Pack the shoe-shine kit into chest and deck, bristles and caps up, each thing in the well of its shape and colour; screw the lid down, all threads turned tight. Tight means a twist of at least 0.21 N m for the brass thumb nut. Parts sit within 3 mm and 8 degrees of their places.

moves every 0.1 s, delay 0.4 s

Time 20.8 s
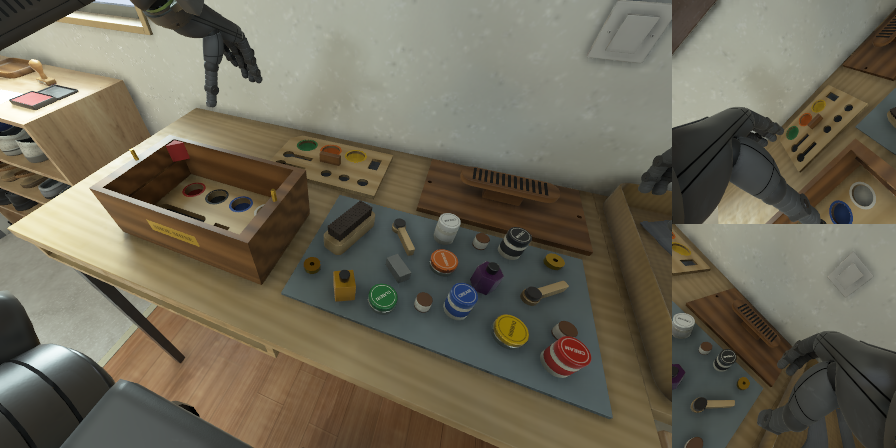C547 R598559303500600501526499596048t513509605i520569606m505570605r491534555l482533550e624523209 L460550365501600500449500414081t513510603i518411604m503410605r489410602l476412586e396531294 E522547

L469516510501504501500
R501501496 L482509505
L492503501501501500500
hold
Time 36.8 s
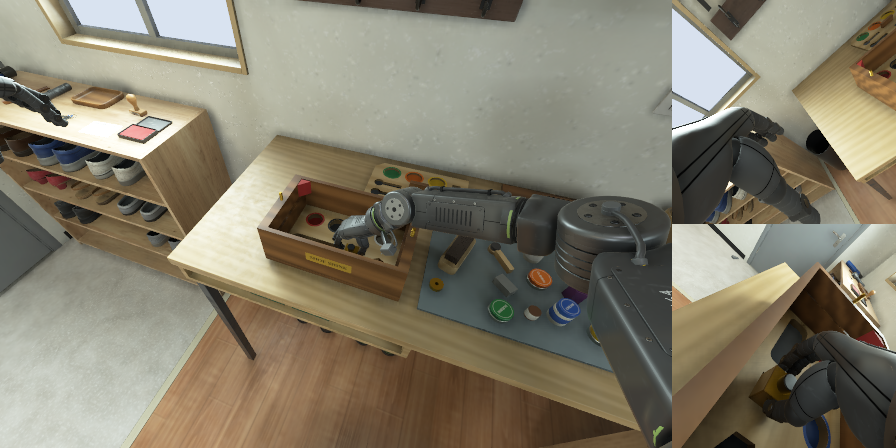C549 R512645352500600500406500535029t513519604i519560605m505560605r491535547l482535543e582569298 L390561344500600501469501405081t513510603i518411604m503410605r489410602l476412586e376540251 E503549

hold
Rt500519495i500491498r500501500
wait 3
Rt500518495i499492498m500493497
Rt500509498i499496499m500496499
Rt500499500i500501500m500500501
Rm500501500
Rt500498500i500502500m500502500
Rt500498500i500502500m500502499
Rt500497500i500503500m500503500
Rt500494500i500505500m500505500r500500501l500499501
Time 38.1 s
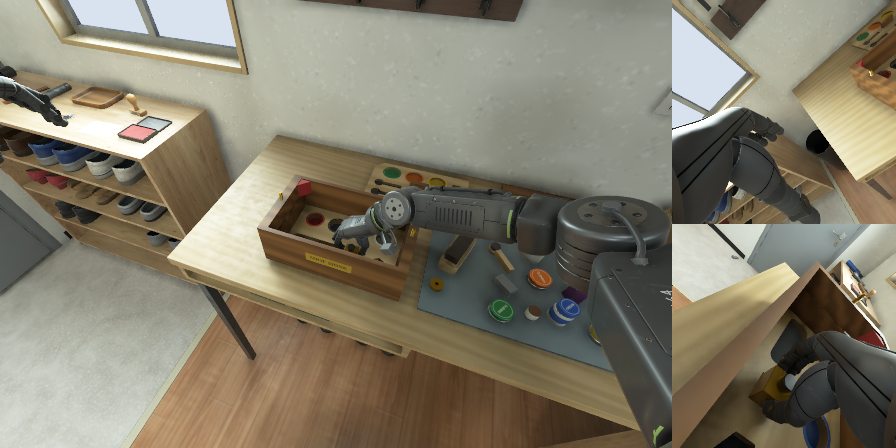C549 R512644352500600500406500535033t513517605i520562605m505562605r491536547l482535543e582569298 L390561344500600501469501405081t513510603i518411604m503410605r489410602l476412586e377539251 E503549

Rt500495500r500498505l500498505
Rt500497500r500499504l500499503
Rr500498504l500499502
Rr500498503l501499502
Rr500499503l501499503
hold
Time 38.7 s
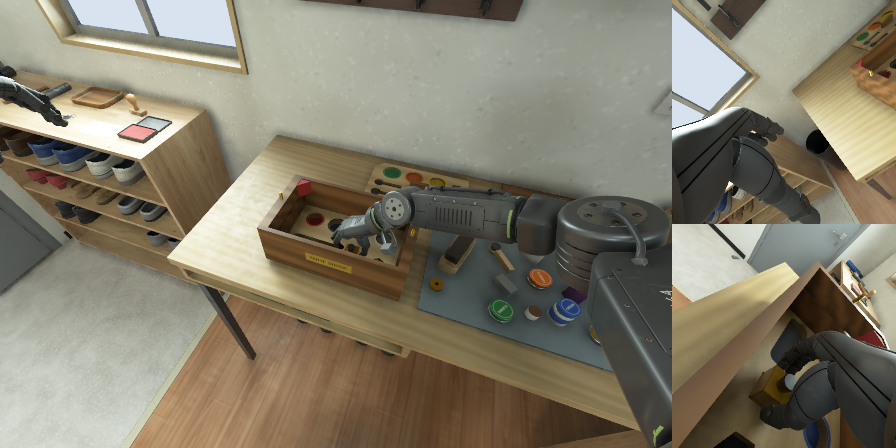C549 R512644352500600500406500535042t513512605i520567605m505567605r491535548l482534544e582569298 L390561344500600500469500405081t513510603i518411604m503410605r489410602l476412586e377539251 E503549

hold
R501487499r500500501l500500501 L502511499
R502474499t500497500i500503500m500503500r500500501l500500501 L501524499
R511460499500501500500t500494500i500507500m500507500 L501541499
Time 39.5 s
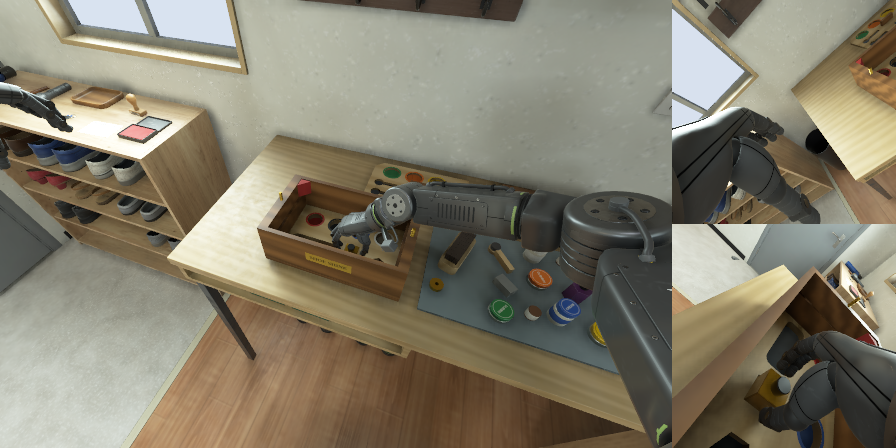C549 R513639352500600500406500535049t513509605i520570605m505570605r491533555l482532550e584565297 L390567344500600500469500405081t513510603i518411604m503410605r489410602l476412586e376542250 E503549

R553453501499508501500e537475479 L501560499e499512501
R558465502499509500500e537483476 L500550499500500500500e499508503
R564479502500510500500e535492474 L500539499e500504504
R568494503500510500500e532500474 L500524499e500502504
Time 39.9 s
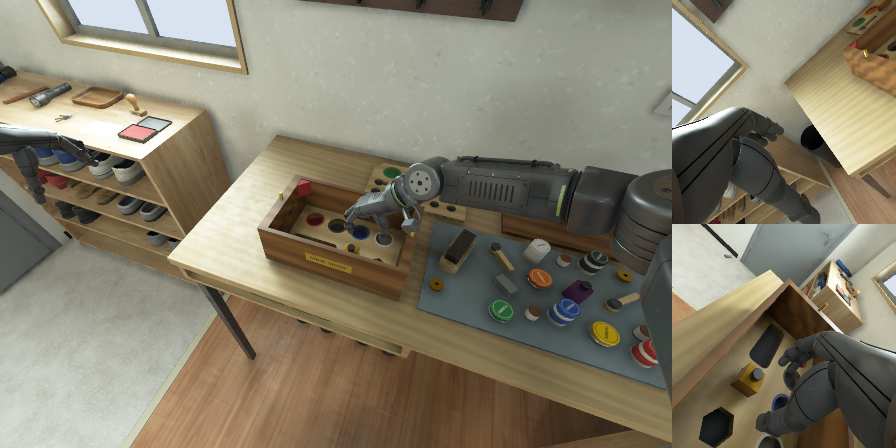C549 R524623352500600501409500541057t513505605i520574605m505574605r491533555l482532550e595555294 L390587344500600500469500405081t513510603i518411604m503410605r489410602l476412586e375547248 E503549

R571506503500511500500e529506474 L501512499e500500503
R570516502499511500500e525511476 Le499500503
R568523502499511500500e521515478
R564532502500510500500e515517483
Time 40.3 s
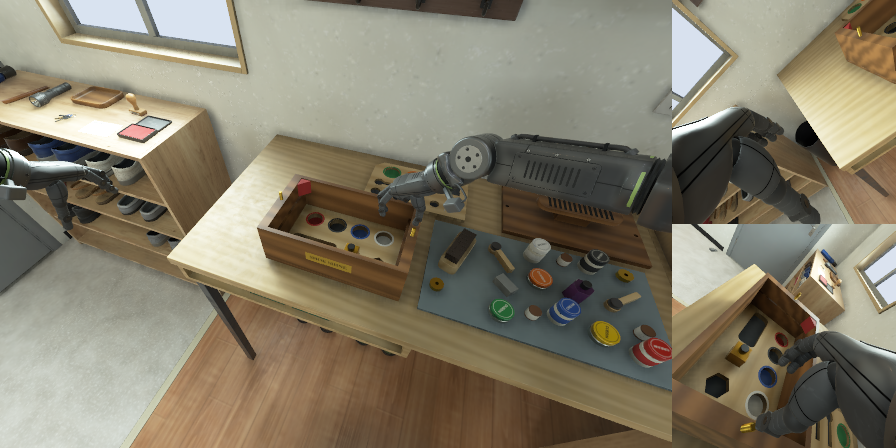C549 R542614353500600501413500549057t513505605i520574605m505574605r491533555l482532550e606550286 L389600344500600500469500405081t513510603i518411604m503410605r489410602l476412586e375549249 E503549

R558539502500509500500e510522487
R550546501500507499500e504525492
R541550500500506499500e500528495
R528546500e496526499
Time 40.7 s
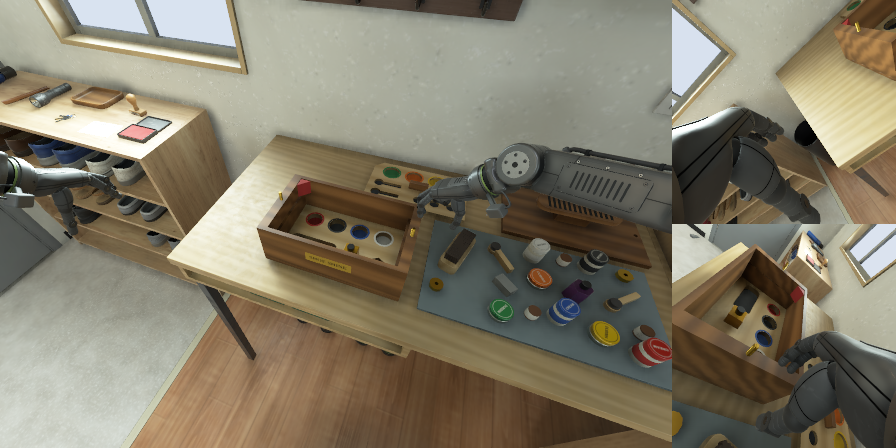C549 R560619354499600500418500558057t513505605i520574605m505574605r491533555l482532550e612553280 L389601344500600500469500405081t513510603i518411604m503410605r489410602l476412586e375549249 E503549

R517538500e494522501
R508525499e494514503
hold
hold
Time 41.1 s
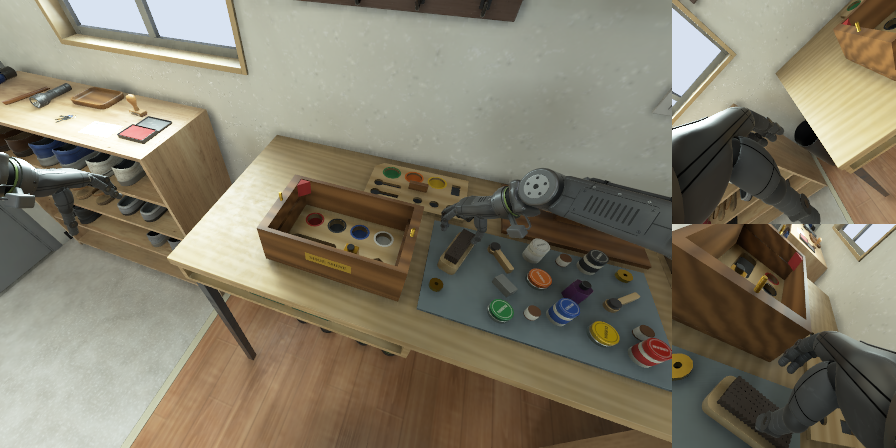C549 R575633355499600500423500564057t513505605i520574605m505574605r491533555l482532550e614560276 L389602344500600500469500405081t513510603i518411604m503410605r489410602l476412586e375550249 E503549

hold
hold
R501504499500501500500
R501510499t500503500i500497500m500497500
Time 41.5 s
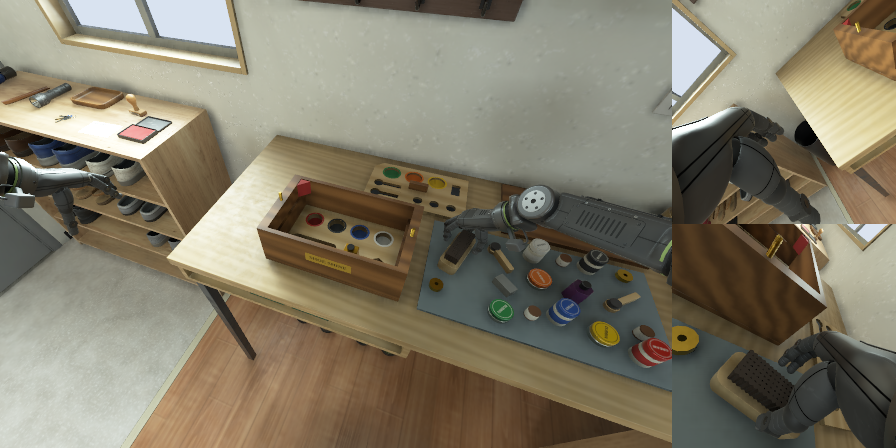C549 R578641355500600500424500565057t513505605i520574605m505574605r491533555l482532550e613566276 L389602344500600500469500405081t513510603i518411604m503410605r489410602l476412586e375550249 E503549

R501515498i500498500m500498500
R501517498t500509500i500495500m500496500r500501499l500501499
R501513498t500501500i500499500m500499500r500501500l500500501
Rt500507500i500496500m500496500l501500500
Rt500498500i499500500m500499500r500500501
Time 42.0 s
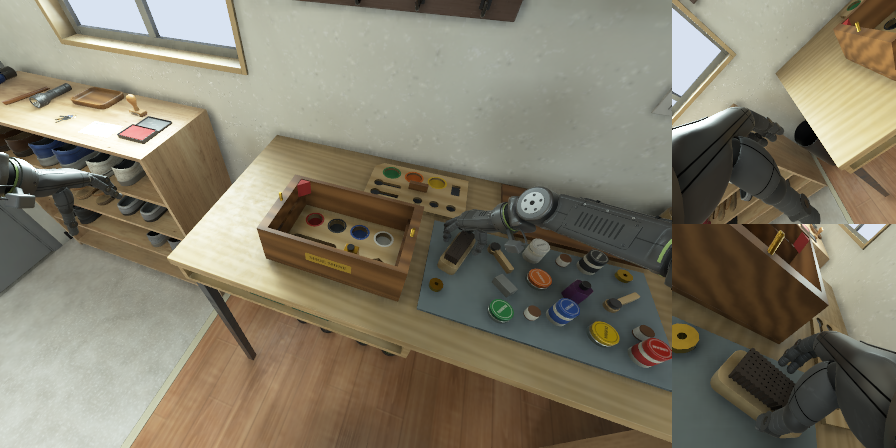C549 R579643355500600500424500565055t513506605i520573605m505573605r491533555l482532550e612567277 L389602344500600500469500405081t513510603i518411604m503410605r489410602l476412586e375550249 E503549

Rt500501500i500497500m500497500
Rt500503500i500495500m500495500
hold
Rt500502500i500499500m500499500
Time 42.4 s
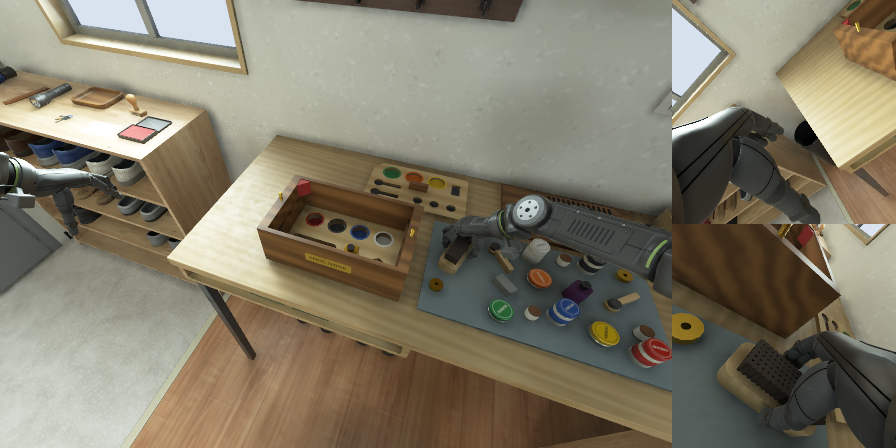C549 R579647355500600500424500565046t513511605i520569605m505570605r491534555l482533550e611569277 L389602344500600500469500405081t513510603i518411604m503410605r489410602l476412586e375550249 E503549

Rt500510499i499497500m500497499r500500499l500500499
Rt501517497i499494499m500494498r500500497l500500498
Rt501518497i499492499m500492498
Rt501519496i499490499m500490498l501500498
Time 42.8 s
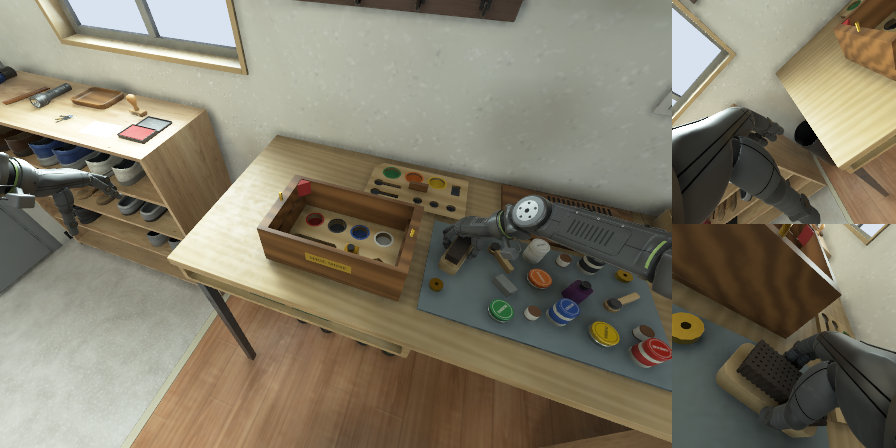C549 R579647355500600500424500565044t513511605i520567605m505568605r492534555l483533549e611569277 L389602344500600500469500405081t513510603i518411604m503410605r489410602l476412586e375550249 E503549

Rr500500498l501500498
Rr500500498
Rr500500498l500500498
hold
Rr500500498l500500498
R500498499
R498488499500501500500
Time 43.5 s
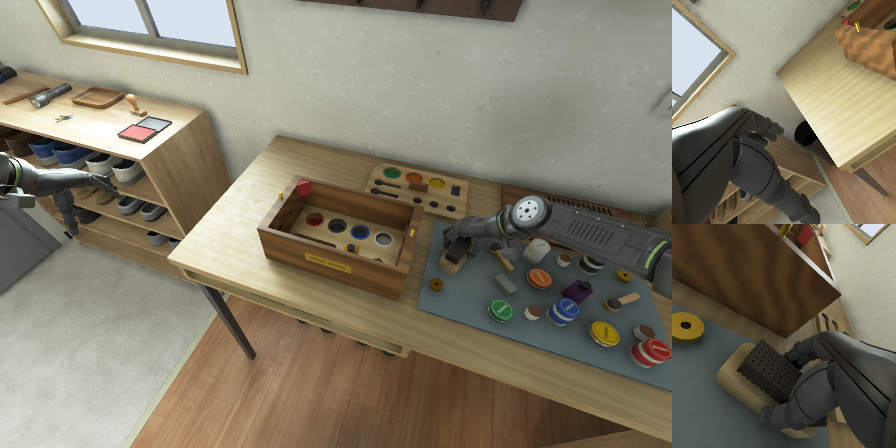C549 R579647355500600500424500565041t513513604i519566605m505566605r492534551l482533545e611569277 L389602344500600500469500405081t513510603i518411604m503410605r489410602l476412586e375550249 E503549

R495475500500502500500r500501498l500501499
R488458500500505500500
R480446500500508500500e508462500
R473438500500511500500e506455501
R469435500500512500500r500501499l500501499e503453503
R466435500500513500500e498454504
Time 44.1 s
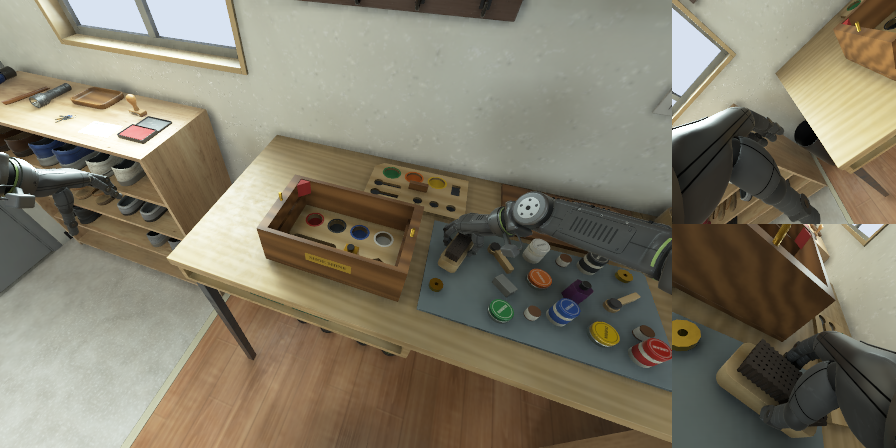C549 R578644355500600500425500566041t513513604i519566606m505567605r492534549l482533544e612568277 L389602344500600500469500405081t513510603i518411604m503410605r489410602l476412586e375550249 E503549

R464438501500514501500e494458506
R459450501500516501500e487461511
R454463501500518501500
R447479501500521500500
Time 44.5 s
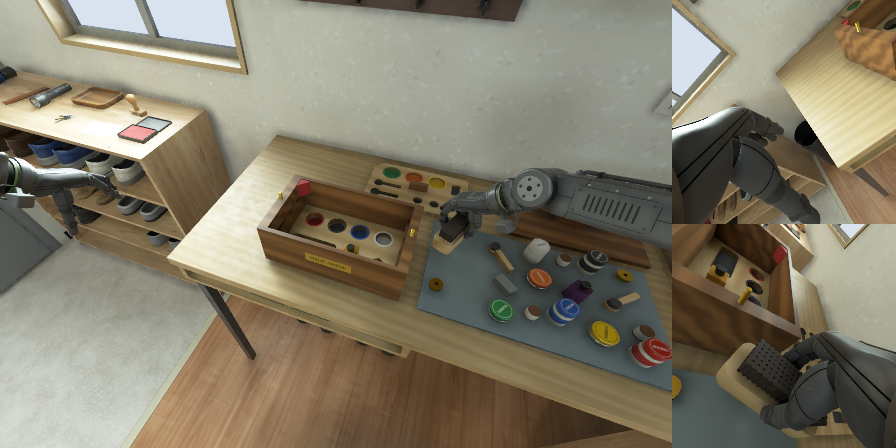C549 R570625355501600500433500574041t513513604i519566606m505567605r492535548l482534543e615555276 L389602344500600500469500405081t513510603i518411604m503410605r489410602l476412586e375550249 E503549

R441490502500523500500
R437499502500525500500
R435504503501526501500
R434509503501526501500e448506536
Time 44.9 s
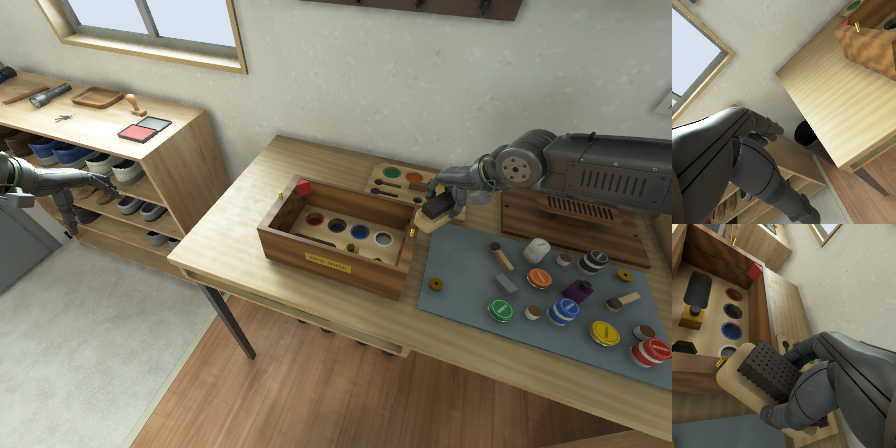C549 R555610356500600500449500586041t513513604i519566606m505567605r492536547l482535543e610540281 L389602344500600500469500405081t513510603i518411604m503410605r489410602l476412586e375550249 E503549

R434512503501526501500e442509535
R435515502501526501500e435513534
R435516502501526501500e431516530
R435516502501526500500e427518525
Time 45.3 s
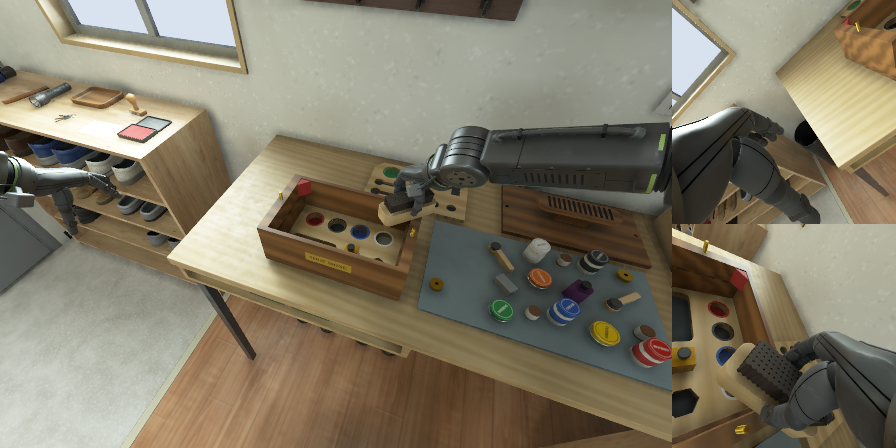C549 R536610358501600499473501596041t513513604i519566606m505567605r492536547l482535543e597538291 L389602344500600500469500405081t513510603i518411604m503410605r489410602l476412586e375550249 E503549

R435516502501526500500e422520520
R435517501501526500500e418523514
R437518501501525501500e421531508
R445522500501522501500e431541501
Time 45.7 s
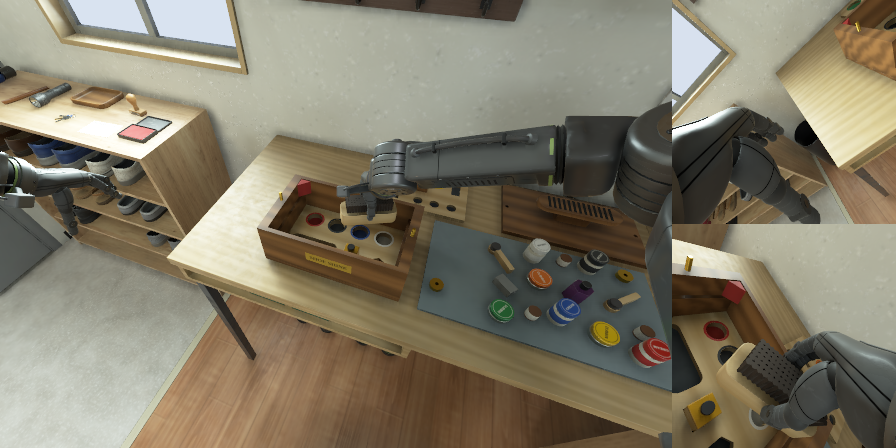C549 R516615359500600500500500600041t513513604i519566606m505567605r492536547l482535543e577542301 L389602344500600500469500405081t513510603i518411604m503410605r489410602l476412586e375550249 E503549

R456529500500518501500e444552495
R472541499500512501500e460559491
R486550498e473562488
R496550498500503500500e482555487
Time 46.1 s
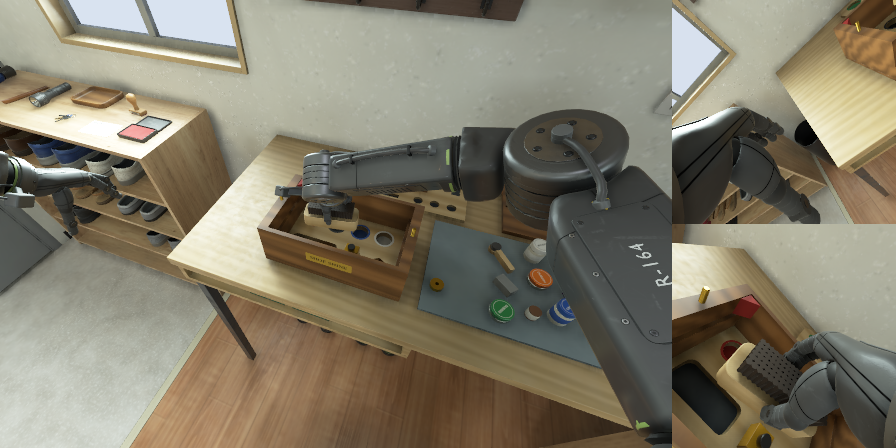C549 R498620360501600500523500597041t513513604i519566606m505567605r492536547l482535543e559547304 L390602344500600500469500405081t513510603i518411604m503410605r489410602l476412586e375550249 E503549

R501543498e488545487
R502529498
hold
hold
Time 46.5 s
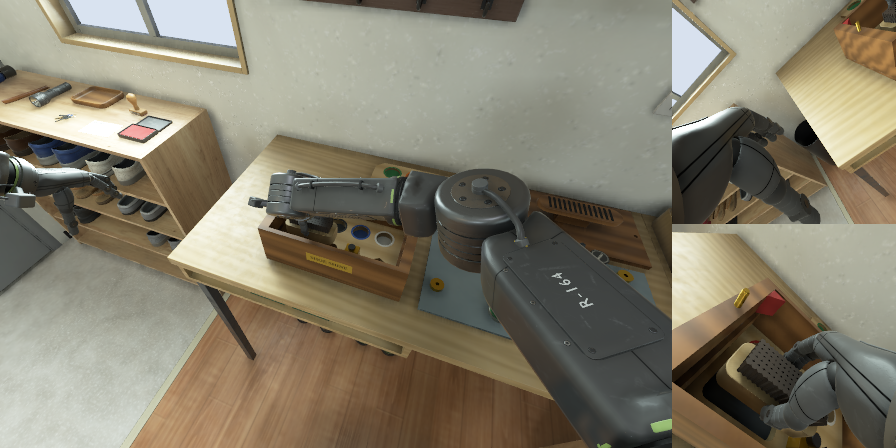C549 R489632361500600500536500593041t513513604i519566606m505567605r492536547l482535543e545563302 L390602344500600500469500405081t513510603i518411604m503410605r489410602l476412586e376550249 E503549

hold
hold
hold
hold
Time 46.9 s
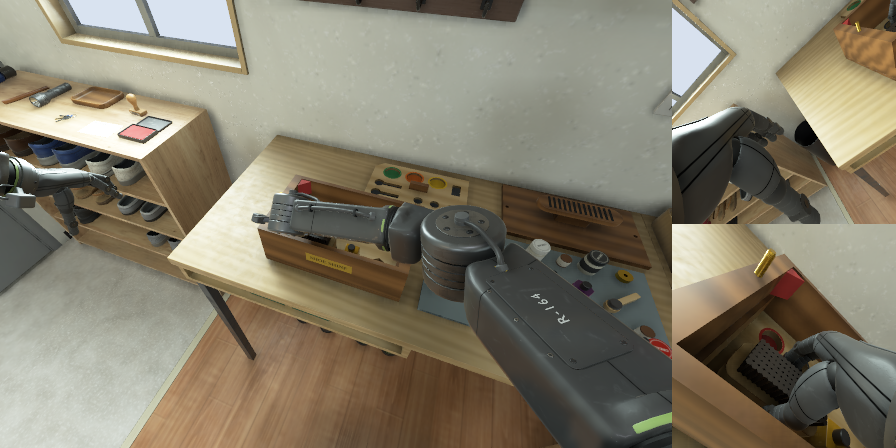C549 R488641361500600500536500593041t513513604i519566606m505567605r492536547l482535543e542574299 L390602344500600500469500405081t513510603i518411604m503410605r489410602l476412586e376550249 E503549

hold
R502499498
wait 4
R501500498i500490499m499490498r499501499
R501502498500501500500
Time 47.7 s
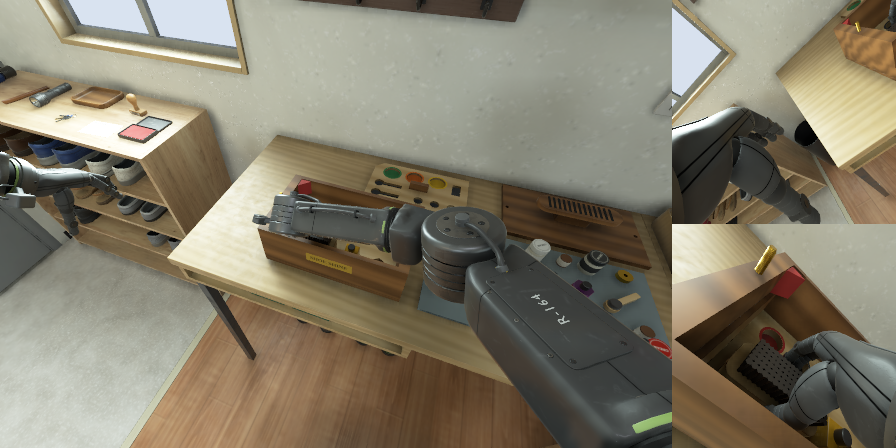C549 R489642361500600500536500593041t513513604i519566606m505567605r492536547l482535543e543575299 L390602344500600500469500405081t513510603i518411604m503410605r489410602l476412586e376550249 E503549

R501504498e496510496
R501505498
R502506499
R502505499
R502506499
R501506498
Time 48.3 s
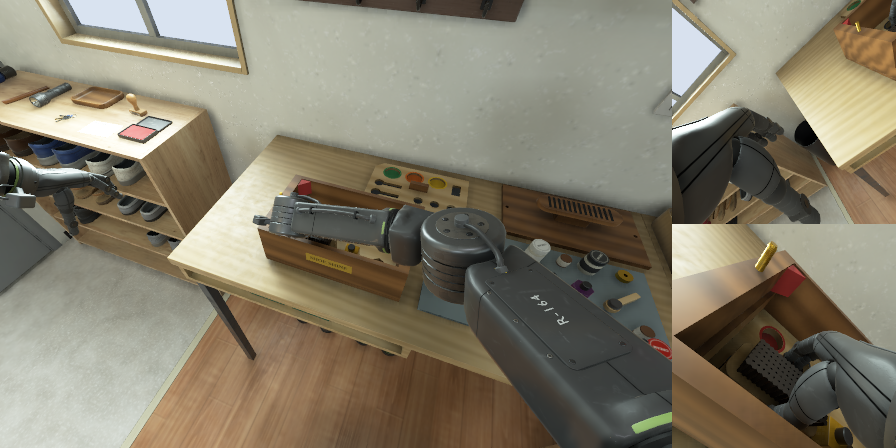C549 R489642360500600500537500593041t513513604i520566606m505567605r491536547l482535543e542576299 L390602344500600500469500405081t513510603i518411604m503410605r489410602l476412586e376550249 E503549

R502508498
R502498498
hold
hold
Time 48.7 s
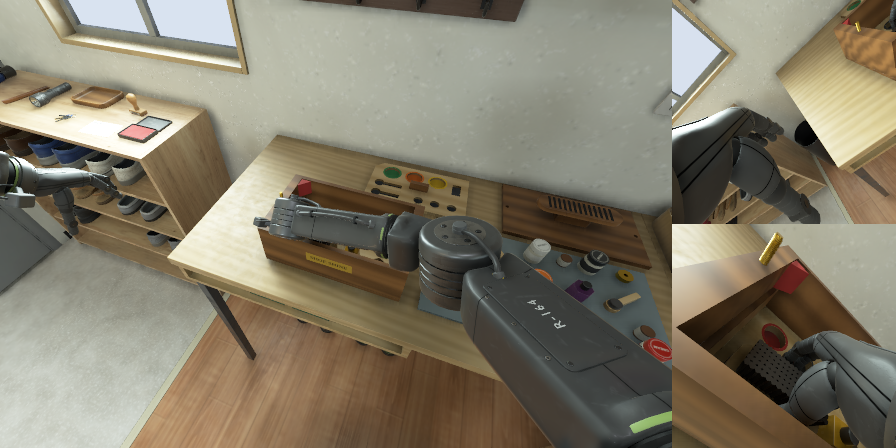C549 R489644361500600500537500593041t513513604i520566606m505566605r491536547l482535543e542578298 L390602344500600500469500405081t513510603i518411604m503410605r489410602l476412586e376550249 E503549

hold
hold
hold
hold
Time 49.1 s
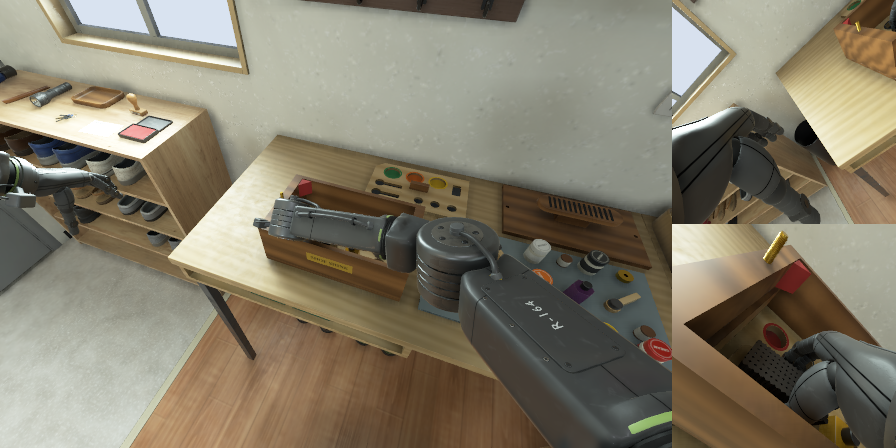C549 R489644360501600500537500593041t513513604i520566606m505567606r491536547l482535542e542578298 L390602344500600500469500405081t513510603i518411604m503410605r489410602l476412586e376550249 E503549

R501499499
R501499500501500501500
R501501499501500502500
R502502498502500503500
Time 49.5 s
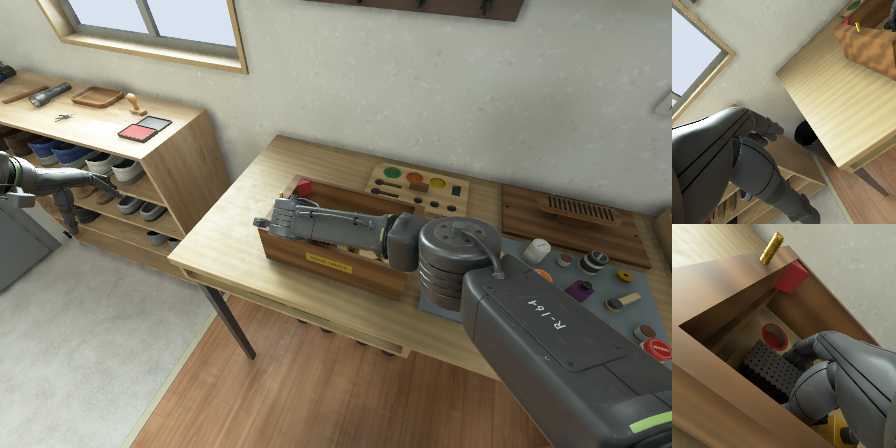C549 R489644360500600500537500593041t513513604i520566606m505567606r491536547l482535543e542578298 L390602344500600500469500405081t513510603i518411604m503410605r489410602l476412586e376550249 E503549

R502504498502500504500t501518497i499491498m500491498
R503504498503500504500
R502504498e505510496
R502503498502500503500e504511496
R502503498
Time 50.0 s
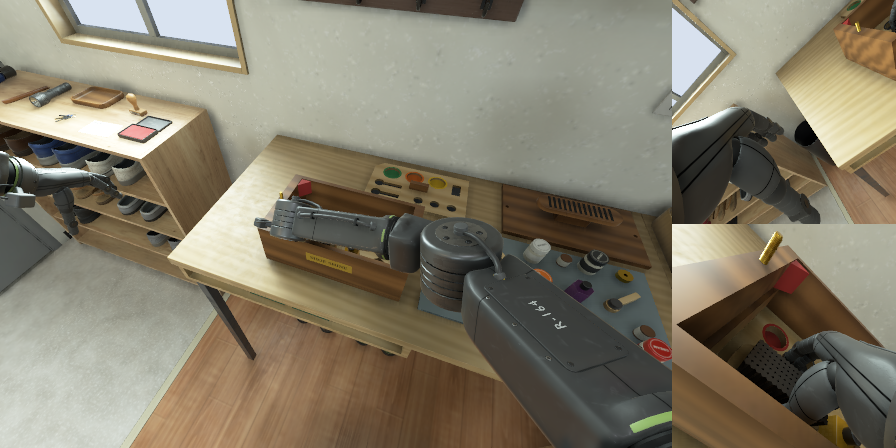C549 R489644361499600501537500593041t513513604i520566606m504567606r491536547l482535543e542578298 L390602344500600500469500405081t513510603i518411604m503410605r489410602l476412586e376550249 E503549

R502503499
hold
hold
hold
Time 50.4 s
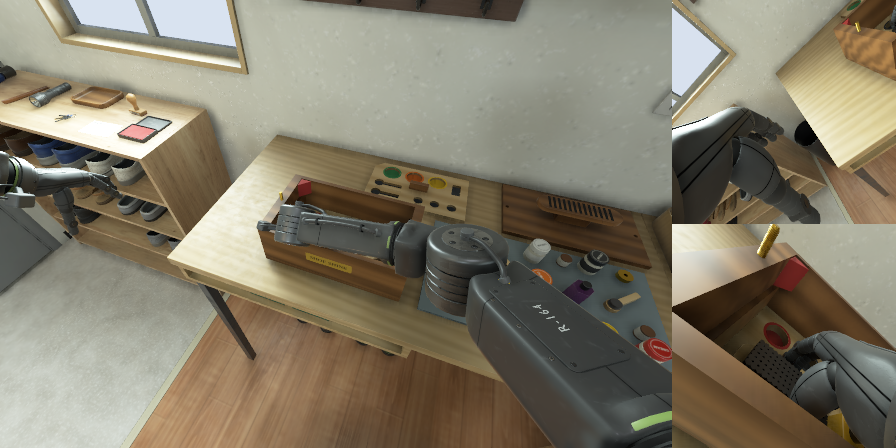C549 R489646360495600503537499593041t513513605i520566605m505566606r491536547l482535543e545581297 L390602344500600500469500405081t513510603i518411604m503410605r489410602l476412586e376550249 E503549

Rt500512499i500494500m500494499
Rt500502500i500499500m500499500
Rt500499500i500501500m500501500
Rt500499500i500502500m500502500
Rt500498500i500502500m500502500
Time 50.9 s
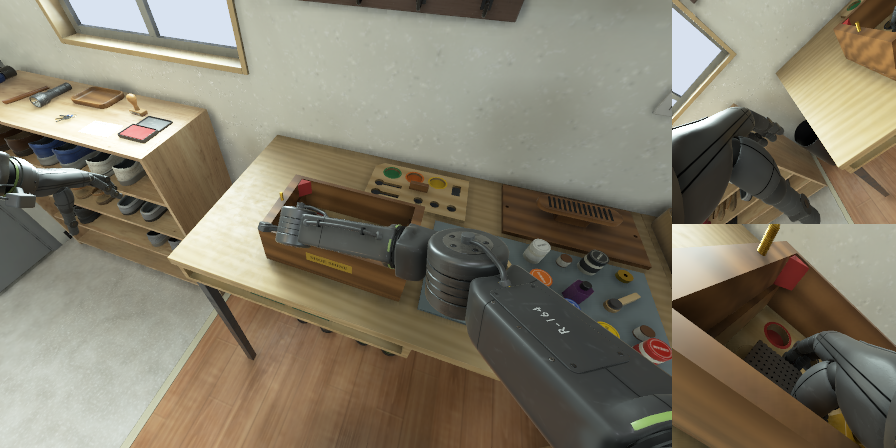C549 R489647361495600504537498593043t512511605i520567605m505567606r491536547l482535542e545582297 L390602344500600500469500405081t513510603i518411604m503410605r489410602l476412586e376550249 E503549

Rt500498500i500503500m500503500
Rt500493500i500506500m500506500r500499502l500500501
Rt500495500i500505500m500505500r500499504l500499503
Rr501498508l501498506
Rr501499508
Rl500500502
Rr500500506l500500501
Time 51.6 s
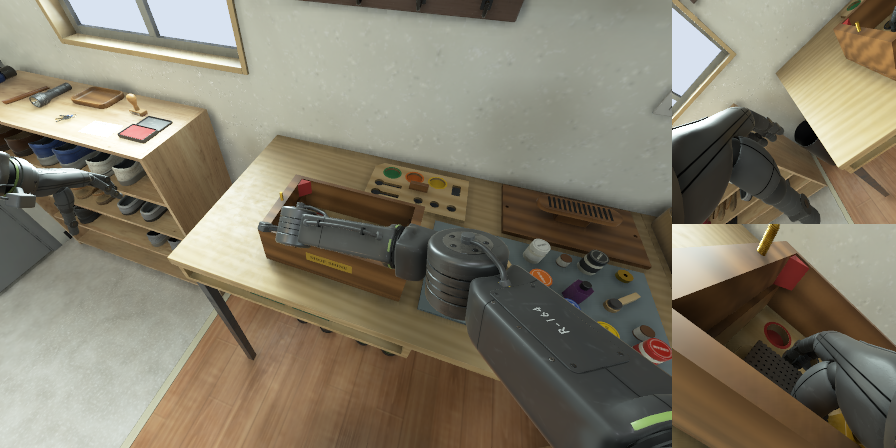C549 R489647361495600504537498593053t513507605i520572605m505572606r491536547l482535543e545582297 L390602345500600500469500405081t513510603i518411604m503410605r489410602l476412586e376550249 E503549

Rr500501506l500500502
hold
hold
R501488499t500499500i500501500m501501500r499500503
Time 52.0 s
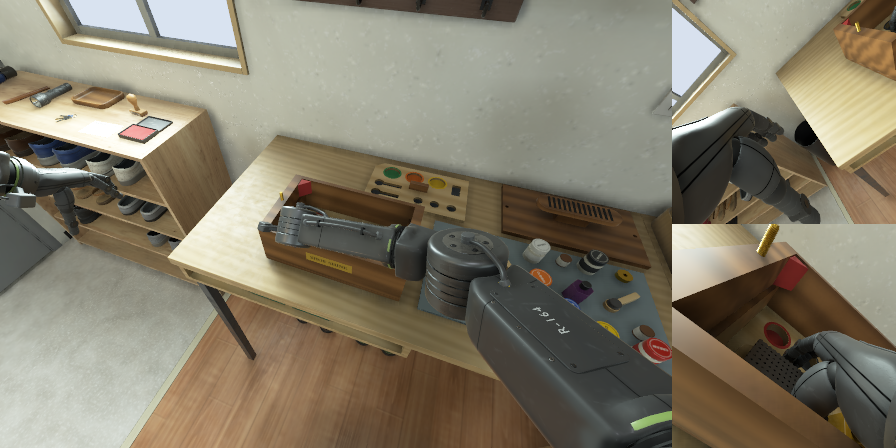C549 R489646361495600504537498593057t512505605i520574605m505574606r492533555l482533548e545582297 L390602345500600500469500405081t513510603i518411604m503410605r489410602l476412586e376550249 E503549

R501473499r499500502
R501454499r499500498
R502442498t500501500i500497500m500497500r500500496e513470513
R505438498t500504500i500495500m500495500r500500496e515461514
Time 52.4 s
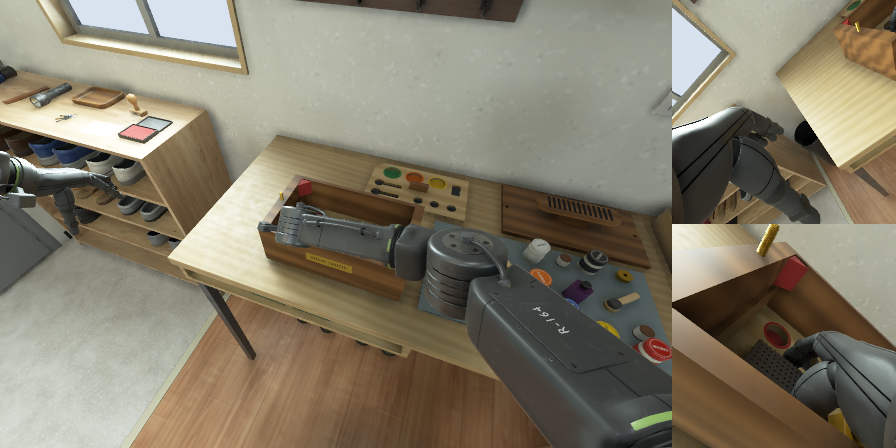C549 R489646361495600504537498593057t512504605i520574605m505574606r492534560l482533550e545582297 L390602345500600500469500405081t513510603i518411604m503410605r489410602l476412586e376550249 E503549

R509442497e515452515
R523456494t500504500r500500498e524454513
R538470490499501499500t500502500i500498500m500498499e538458508
R555484487t500508500i499495500m500495499r500500498l500500499e549459504
